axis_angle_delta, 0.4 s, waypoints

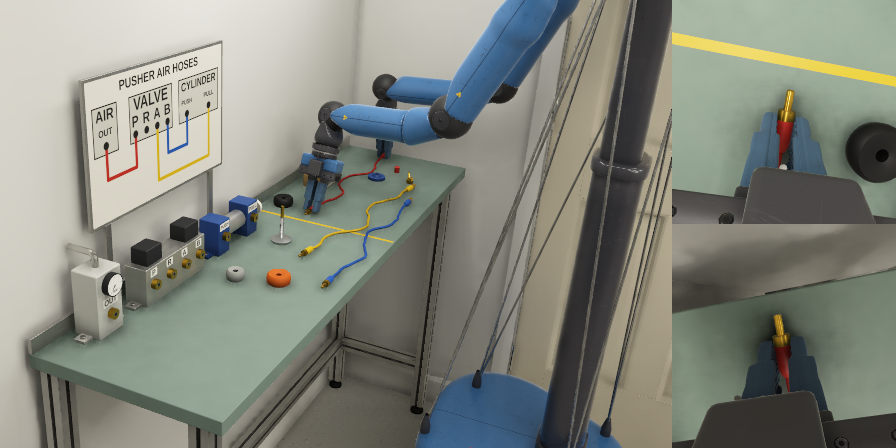R 547 -303 17, 5 -31 -95, -100 2 -6, 13. L 556 181 17, 6 31 -95, 100 -2 6, 13. Base. Camera -183 1848 775, 34 -85 -40, -92 -40 6

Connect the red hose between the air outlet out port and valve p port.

right position: 0.0 0.1 1.1; rotation: 0.24 -0.97 0.02 0.1; gripper: 0.0
left position: 0.1 0.0 1.2; gripper: 0.0
base: 0.0 0.0 0.0
